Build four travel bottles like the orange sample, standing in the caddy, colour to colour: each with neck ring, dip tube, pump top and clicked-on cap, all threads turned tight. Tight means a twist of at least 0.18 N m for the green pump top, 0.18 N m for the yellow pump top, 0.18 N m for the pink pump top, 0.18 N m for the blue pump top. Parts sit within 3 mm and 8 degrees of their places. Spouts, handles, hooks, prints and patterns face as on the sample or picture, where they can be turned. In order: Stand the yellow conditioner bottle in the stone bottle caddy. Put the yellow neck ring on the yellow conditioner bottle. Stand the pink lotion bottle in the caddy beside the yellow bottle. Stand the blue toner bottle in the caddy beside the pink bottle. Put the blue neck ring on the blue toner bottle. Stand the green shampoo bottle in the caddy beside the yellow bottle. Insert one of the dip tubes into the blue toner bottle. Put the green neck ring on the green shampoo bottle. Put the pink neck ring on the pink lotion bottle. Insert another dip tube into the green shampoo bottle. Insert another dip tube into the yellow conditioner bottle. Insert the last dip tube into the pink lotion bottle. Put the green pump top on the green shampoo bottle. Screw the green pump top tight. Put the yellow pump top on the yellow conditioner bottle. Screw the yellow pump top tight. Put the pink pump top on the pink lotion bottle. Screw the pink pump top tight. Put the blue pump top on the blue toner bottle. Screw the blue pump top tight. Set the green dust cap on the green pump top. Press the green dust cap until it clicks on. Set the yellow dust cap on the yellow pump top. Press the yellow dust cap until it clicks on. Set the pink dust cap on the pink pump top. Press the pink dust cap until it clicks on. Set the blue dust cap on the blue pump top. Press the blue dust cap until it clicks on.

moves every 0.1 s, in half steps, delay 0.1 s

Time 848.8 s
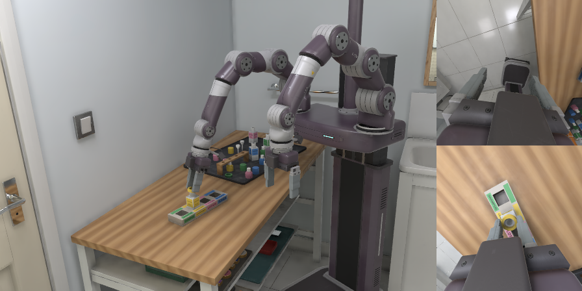C518 R470662597475595484445500583033e519550629 L542635531500600500442500581094e583528558

R503506501
hold
hold
hold
R503502501504500492500
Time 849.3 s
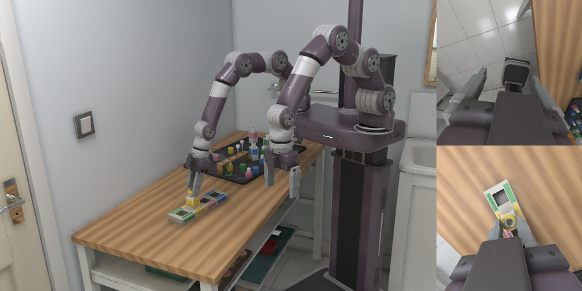C518 R470663597475595484445500583033e519551628 L542635531500600500442500581094e583528558

R503510501508500487500
R503514501510500486500
R503514501510500486500
R503512501507500489500
